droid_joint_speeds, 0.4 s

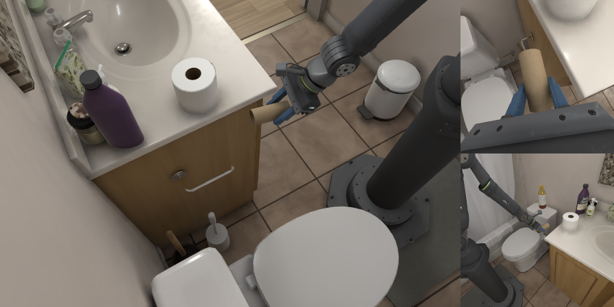R joints -23 34 115 -5 -4 -8, 500 204 846, 53 23 -81, 54 -83 12, 44. Camera 431 740 1612, 17 -44 -88, -96 -28 -4

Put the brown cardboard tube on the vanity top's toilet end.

[0.19, -0.25, -0.17, -0.13, 0.34, 0.41, 0.64]
